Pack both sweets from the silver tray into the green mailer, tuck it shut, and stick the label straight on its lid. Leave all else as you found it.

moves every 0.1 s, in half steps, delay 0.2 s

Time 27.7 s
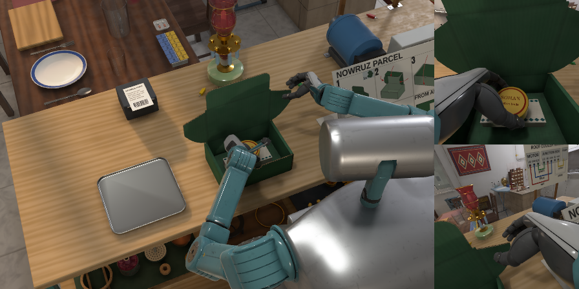C551 R542789533426562526534501594040t515519624i521574626m504574625e638775477 L508824503542582538567500426070t515500624i521414625m504415625e480802399

R497528497 L500522500
R499516498 L499518498t500479500
hold
hold
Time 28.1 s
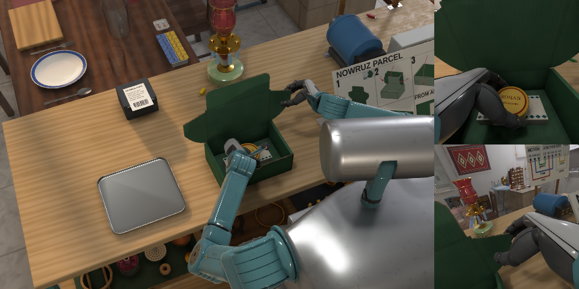C551 R541797533426562526534501594040t515519624i521574626m504574625e637779475 L508830503542582539567501426070t516500624i521415625m504415625e481803397

hold
R506508479
R511514457e522510489
R512510439e523510486 Lt497480500m501506499
R503504432m500499500e515512487
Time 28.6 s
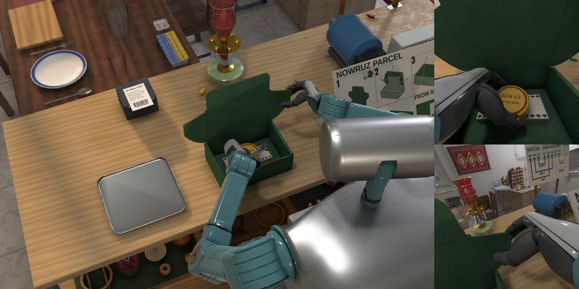C551 R541798531426562526534500594040t515519624i521574626m504575625e637780474 L508830503542582539567500426069t516500624i521415625m504415625e482804397

R488502430e495518491
R470502432m500496500e475522493
R452500442m500496499e455522498
R439498454m500497499e439518500
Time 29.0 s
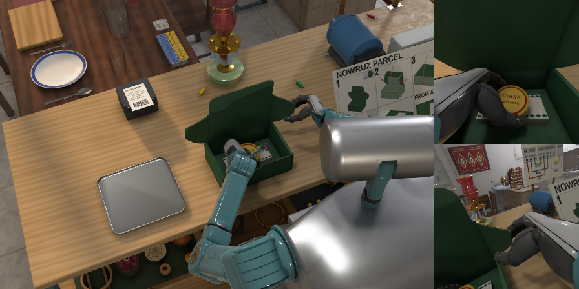C551 R542799518426561527534500594042t515519624i521575626m504577626e640783472 L508830503542582539568500426069t516500624i521415625m504415625e482804397

R428500473i500497499m500499500e430514504
R424500491m500501500
R425500509i500496499
R433500526m500501500
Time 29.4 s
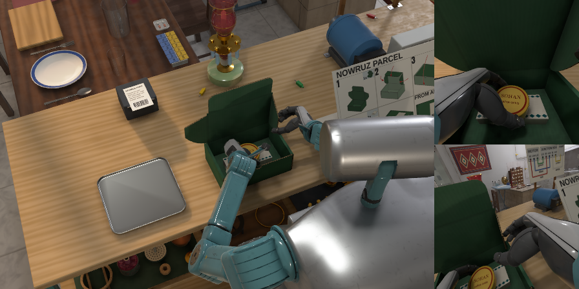C551 R533799508426561527534501594041t515519624i521577626m504573625e628787472 L508830503542582539568500426069t516500624i521415625m504415625e482804397

R448500535i501498500
R464500539e469484508
R476500537e480484509
R484500530
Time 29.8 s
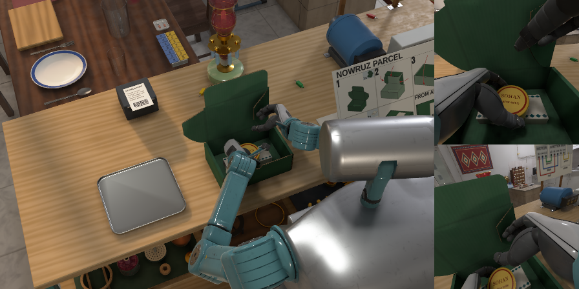C551 R517799512426562526534501594039t515519624i521573625m504574625e615787472 L508830503542582539568500426069t516500624i521415625m504415625e482804397

R491500518i500502501
R499500504 Lt498485501i500510500m500504500
R512500484i500503501 L500504500t499495501i500504500m500502500
R527500466i500503500 L500500500t500501500i500499500m500499500
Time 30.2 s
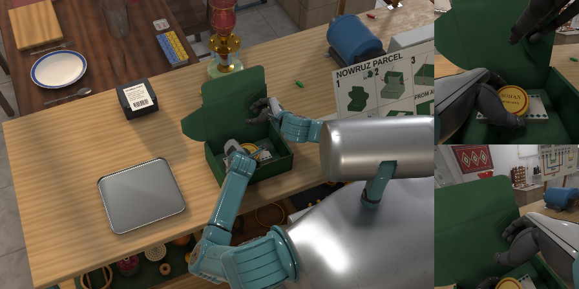C551 R513799518426562526534501594039t515519624i521571625m504574625e611784473 L508830503542582539568500426069t516500624i521415625m504415625e482804397

R547502456i500503500e547514496 L502496499t500501500
R564502452e563510494 L502494499t500501500i500498500m500498500
R578502469i500502500e578506494 Lt500502500i500498500m500497500
R583500490e584498494 L500492500t500505500i500493500m500493500
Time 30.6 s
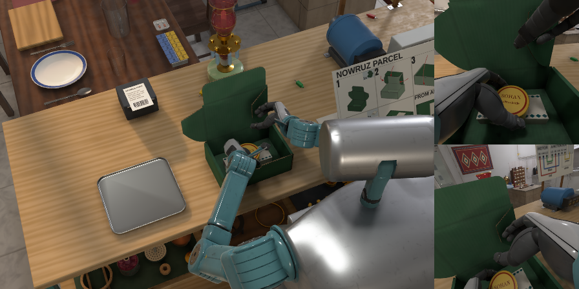C551 R518799512426561527534500594040t515519624i521574625m504574625e617786473 L508830503542582539568500426073t515502624i522414625m504414625e482804398

R568500503i499500500 L499478496t500507499i500487500m500488500
R547500508i500499500 L495456491t500504500i499490500e482490502
R523500507 L488438483t500499500e473486500
R508502498 L481430474t500494501i500503500m500504500
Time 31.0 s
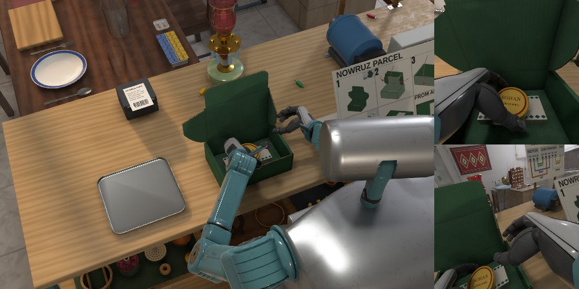C551 R533799508426561527534500594041t515519624i521576625m504574625e633786471 L509828503542582539568500426083t515506624i522408626m504409625e481803398

R509506474 L465432463t500489500i500509500m500511500
R508512451 L452434454t500488500i500511500m500512500
R479518442e475524487 L442436458503498497500t500489500i500511500m500512500
R445524446e440528490 L437438466505492496500t500489500i500511500m500512500
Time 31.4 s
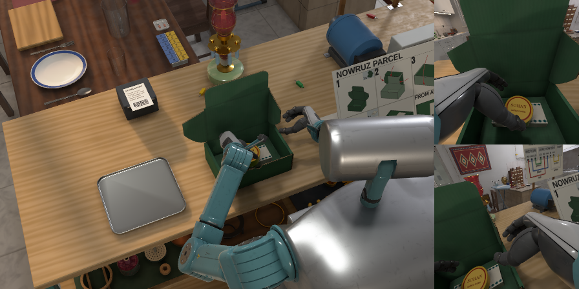C551 R538800507426562526534501594040t515519624i521575625m504574625e637787470 L504813497542582539568500426082t515503625i521405626m504407625e474800396

R418528461e415528489 L429444483508484493500t500489500i500511500m500511500
R405530478499498498500e407520490 L428448498513478489500t500490500i500510500m500505500
R410536493500492494500e418508495 L433452509515476487500t500497500i500505500m500504500
R424542505498486488500e439496500 L437458514517474488500t500497500i500503500
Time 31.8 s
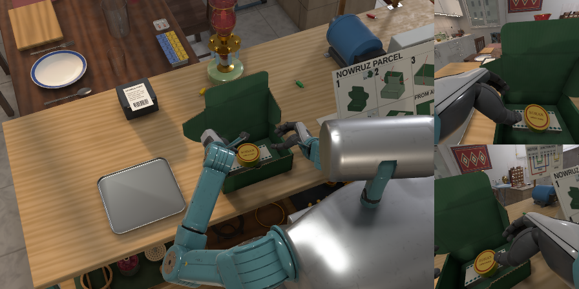C551 R529805496426562527534501594040t515519624i521575625m504574625e626792467 L490800490542579545572501431052t515488625i521420626m504422625e466797391

R451548518495480483500e470486510 L437460518517474488500t500501500m499500500
R477546526494476481500 L440462517515474489500t500495499i500505499m500502499
R491542524495478485500 L452468515513478489500t500498500i500501500m500501500
R497536516497484490500 L466476511510484493500t500495500i500502500m500502500
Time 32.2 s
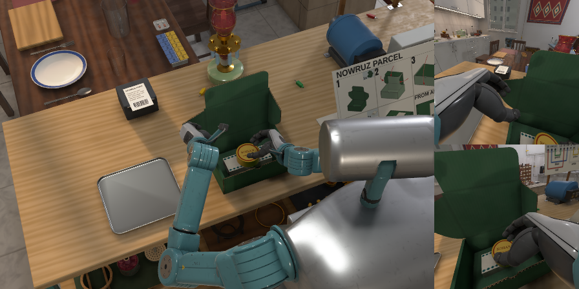C551 R512814496429568519525500597040t515519624i521575625m504574625e612792467 L476789494539568562584501446043t515484625i521425626m504425625e464797390

R500532506498492494500 L481488506t500499500i500498500m500499500
R501526504 Lm500499500
R501516502 Lt500501500
L500500500
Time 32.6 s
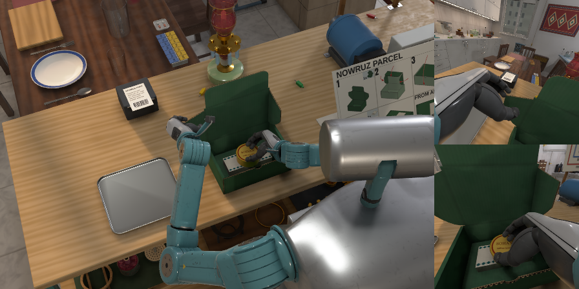C551 R511822499434574509513500599040t515519624i521575625m504574625e613791469 L468784496535562571590500456037t516479624i521427625m504427625e465796391

hold
Rm499502502
hold
Rm498503502
L495504512
Rm498504502 L488510533
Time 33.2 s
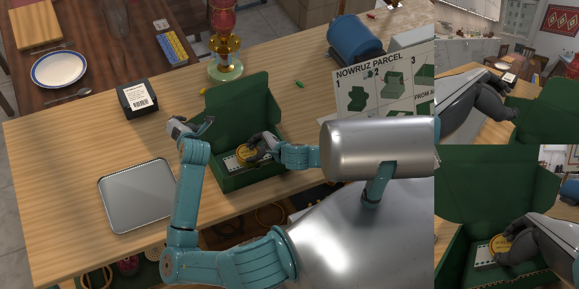C551 R511823499433574509513499599040t515519624i521575625m505573625e613791468 L468784496535562571590500456039t515480624i521426625m504426625e465796391

L489526543e506494519
L495550537e511506507
L499560523e515514495
Rm498504502 L503556510e515518489
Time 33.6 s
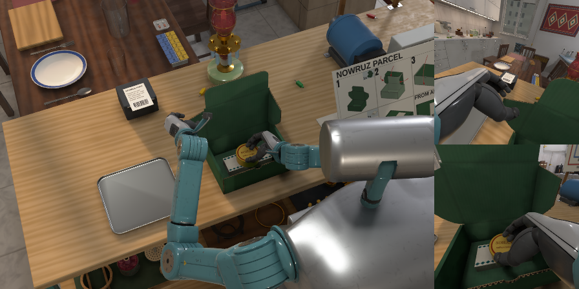C551 R511823499433574509513499599040t515519624i521575625m504573625e613791468 L466786502535562571590500456039t515480624i521426625m504426625e465795394

R502512499m498505502 L510540491e512518477
L519526469e508522466
L527514454e506522458
L540506447e507522458
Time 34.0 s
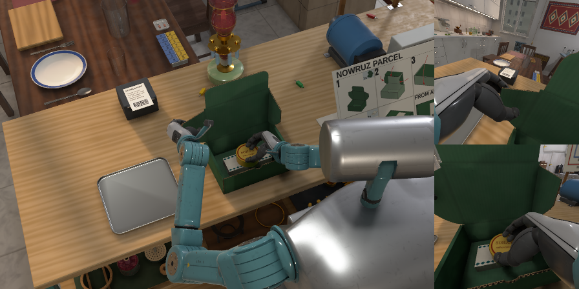C551 R511823499433574509513499599040t515519624i521575625m504573625e613791468 L467798504535562571590500456039t515480624i521426625m504426625e468799392

L552500452e515520468
L562498463m500503500e524520482
Rm499505502 L570498482e532518500
L574498502m500504499e540516519
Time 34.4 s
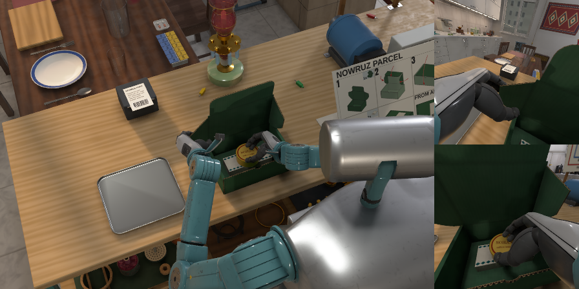C551 R511823499433574509513499599040t515519624i521575625m504574625e613791468 L475799493534562571590500456041t515480624i521426625m504422626e470803383

L574500521e543512535
L567500538i501504500m500500499e542504545
L555502554i501505500m500499500e538496553
L540502567i501505500e517482560
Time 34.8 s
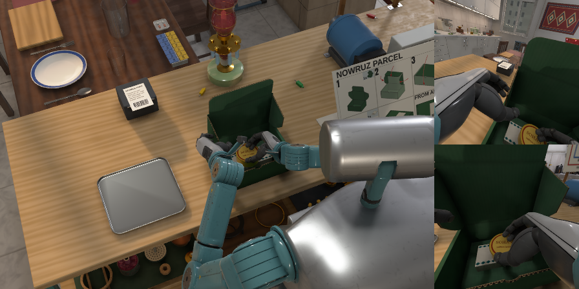C551 R511823499433574509513499599040t515519624i521575625m504574625e613791468 L490799492534562571590500457041t515480624i521422625m504427625e478807386

L521502567i500503500e499474555
L504502558e491472543
Rm498504502 L496504545e483472533
L491502538i500499500e483476526
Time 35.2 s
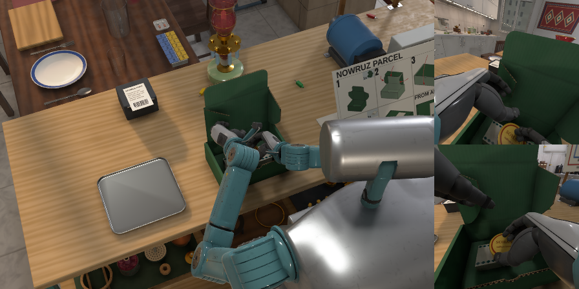C551 R511823499433574509513499599041t515519624i521575625m504575625e613791468 L498799503534562571590500456039t515480624i522427625m504426625e483804398

L490502528e491486518
Li500497500
L501500491
Rm498503501 L507500464i500496500
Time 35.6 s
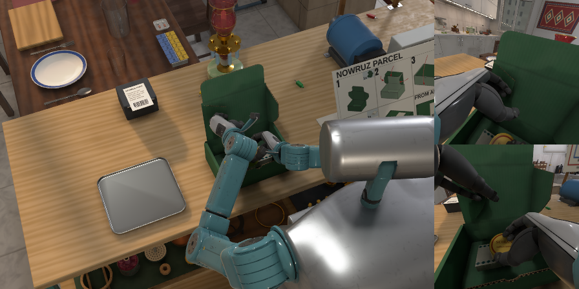C551 R511823499433574509513499599041t515519624i521575625m504575626e613791468 L497799513534562571590500456038t515480624i521429625m504426625e480799404

R503498501 L499498437i500496500e495526451
R504474505 L485498419e483526434
R501438510500498500500e501472523 L461498416e463516424
R499408511504494501500m501498499e502458533 L438500423e448502422
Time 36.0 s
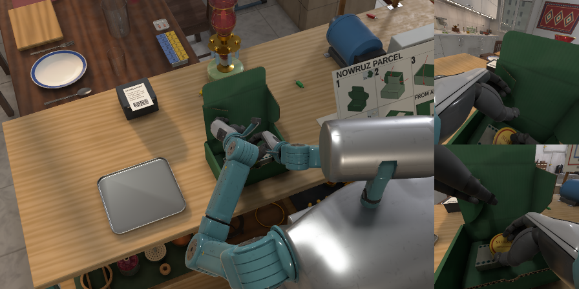C551 R511822499434574509513500599041t515519624i521575625m504576626e613791469 L498799505535562571590500456039t515480624i521426625m504426625e479802399

R498392513511486501500t500505500i500495500m502493499e507450536 L425500450498506501500t500495500i500504500m500505500e438484438
R497380516517474501500e517442539 L426500484494516500500i500511500m500510500e433466462
R496374520521468500500i500496500m501494500e521434539 L435500512489524499500t500495500m500504500
R494372521523464501500t500508499i500494499m500497499e522430537 L447498532487530500500t500496500i500504500m500504500
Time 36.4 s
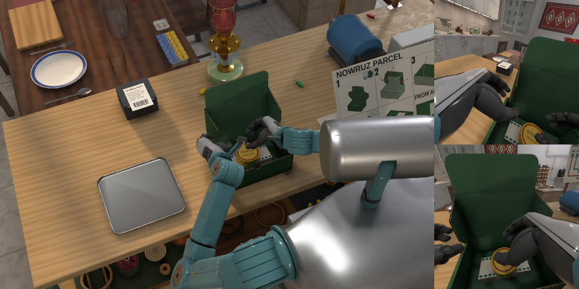C551 R511805501433574508508496600039t515520624i521574625m503575626e613783475 L486799490535562570589500455038t516479624i521425625m504427625e469803383

R494372521525464500500t500501500i500499500m500499500e523428533 L454496540486532502500t500496500i500502500m500503500
R496372520525464500500e521424527 L457496543486532502500t499496500
R491386532521468502500e513430521 L460498544485532500500t500496499i500504500m500501500
R481412552515474501500e497440516 L460498544485532500500t500498500i500501500
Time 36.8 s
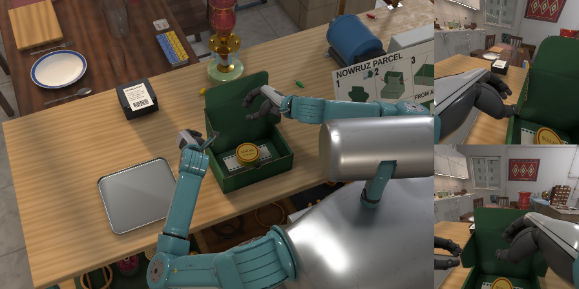C551 R510777505432573504482478596026t515527624i521567625m504569625e618768483 L474799495548568555578495437024t516474624i521434625m504434625e457792385

R476446562511484501500e484458509 L463498541487530500500t500495499i500503499m500502500
R478476555 L470498533492524501500t500501500i500499500m500500501
R487496538 L485498519496514501500t500501500
R495500516 L494500506498506501500m500499500
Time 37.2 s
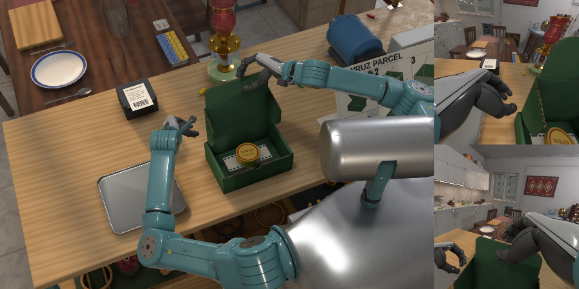C551 R507758513431572500465467588029t515525624i521569625m504570626e617755486 L467798502558572537563489423019t515470624i521437625m504436625e453781397

hold
L500500500
hold
hold
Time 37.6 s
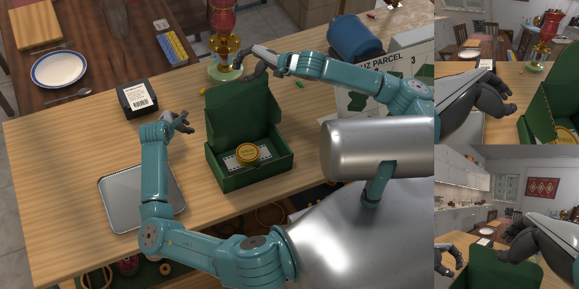C551 R504757520431572500464466587029t515525624i521569625m504570626e615753486 L464798506562573529555486418019t515470624i521436625m504436626e454778401

R499518503t500502500i500497500m500497500
R498534507t500504499m500498499
R496540508t501514497i499491498m500495498
R496536508t500502500i500498500m500499500
R497524503t500508498i500494498m500496499e507490502
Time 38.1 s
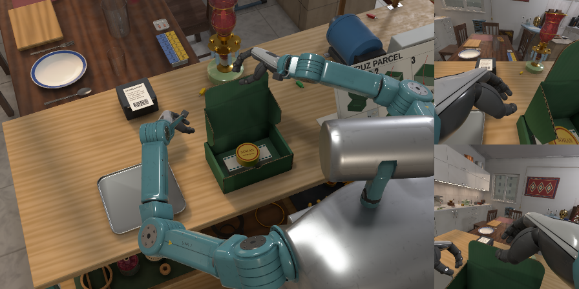C551 R504760521431572500465466587026t515527624i521567625m504568625e615756486 L464798506561573530556486418020t515470624i521436625m504435625e454778401

Rt499494502i500504501m500501501e511466507
Re511458507
Rt500495501i500503501m500501501e508458506
R501508502t500504500i500496500m500495500
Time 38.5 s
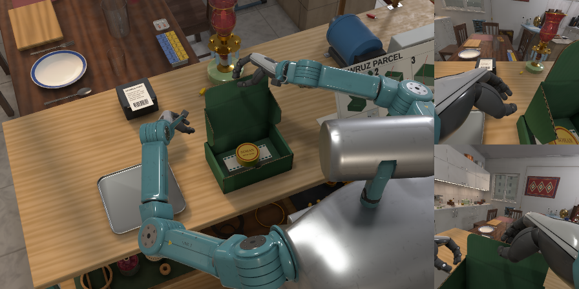C551 R503765522431572500465466587015t515534623i521562624m504565624e616754486 L464798506561573530556486418020t515470624i521436625m504435625e454778401

R499520504m500495500e500498500
R499520504i500495500m500495500
R499508503t500504500i500496500m500495500
Ri500496500m500495500
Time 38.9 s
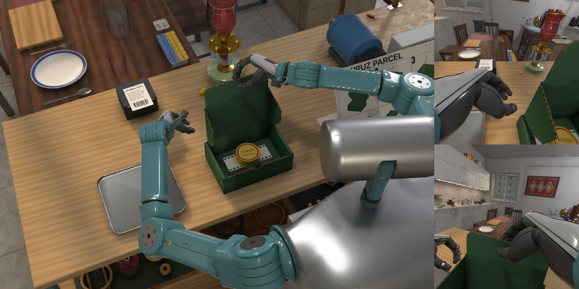C551 R503767522431572500465466587015t515532624i521562625m504562625e617750487 L464798506561573530556486418020t515470624i521436625m504435625e454778401

Rt500503500i500495500m500495500
Rt500504500i500495500m500495500
Ri500495500m500495500
Rt500499500i500498500m500499500
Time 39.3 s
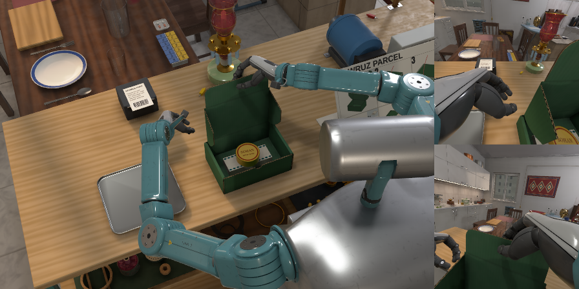C551 R503768522431572500465466587006t515536624i521557625m504557625e617750487 L464798506561573530556486418020t515470624i521436625m504435625e454778401

Rt501515494i499490495m500496497
R503502495505500503500t504529486i498481490m500492495
R505502488514500506500t505537479i498476486m501489493
R508502480524500509500m501491495
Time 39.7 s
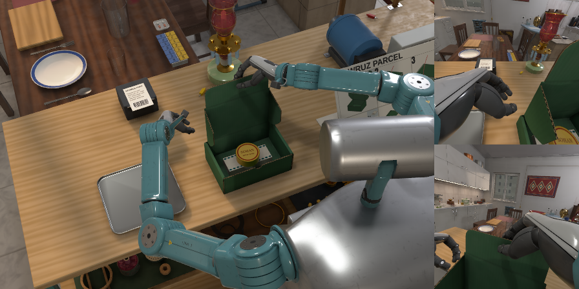C551 R503768522431572500465466587000t515538624i521554625m504552625e617750487 L464798506561573530556486418020t515470624i521436625m504435625e454778401

R512504473534500514500i495475487m500491495
R514506466541498516500t503534481i497475486
R516510464543498518500i497474486
R515514462546500519500e521586466
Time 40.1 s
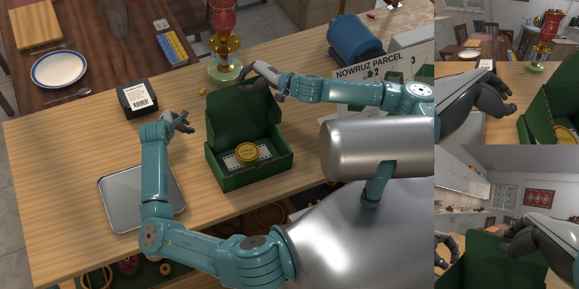C551 R504769519427568509467453582000t517541623i522554625m505551623e621759485 L464798506561573530556486418020t515470624i521436625m504435625e454778401

R516520457546500519500e518590458
R516526457544500520500e515594447 L507506508498502501500
R514530460543500518500t502533482i497472485e510590440 L517512520496508499500
R514538464543500516500e506578439 L529518533491516497500
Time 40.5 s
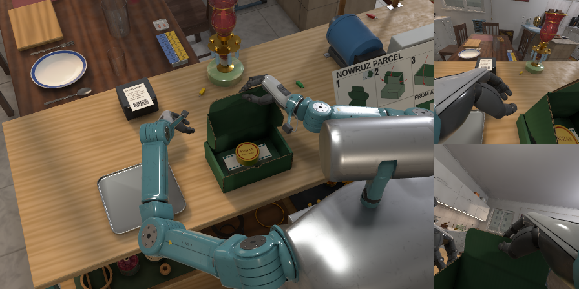C551 R508770511418548531476422559000t517541623i521555625m503550623e626777478 L464798506561573529556486418020t515470624i521436625m504435625e454778401

R511548469543502516500e503560451 L541524542488520495500
R509556474538500513500 L554522544486518494500
R508560479531500511500t501530483i497471484m502489494 L563518541483512493500
R505560482523500507500m503487493e494506496 L568514537483508493500
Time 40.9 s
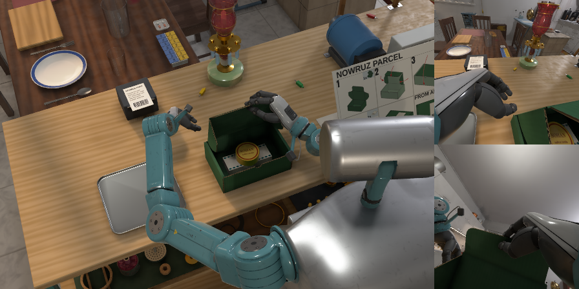C551 R511775503413525543488405530000t517543622i522555626m503551624e628792467 L470802511566573518546480414020t515470624i521436625m504435625e460775410

R504560486516500505500 L572510534482506491500
R504558492512498505500t504533482i498476486m504486492 L566508529483506493500
R503554495509498501500 L558508524486504494500
R499542498504500499500t505535480i498479488m503483490 L542508512490502495500
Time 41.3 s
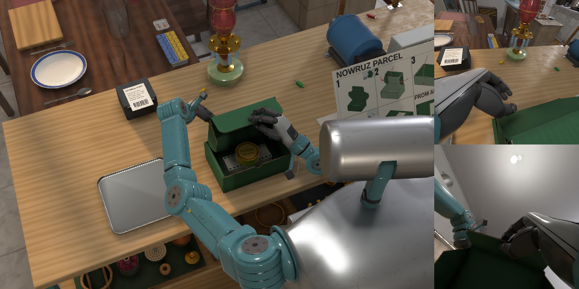C551 R513785498412509547496401511000t514540623i521551624m501553625e627795465 L485805519571570504538466414020t515470624i521436625m504435625e471769424

R499526503 L526506496495502497500
L512504490
L503504495
hold
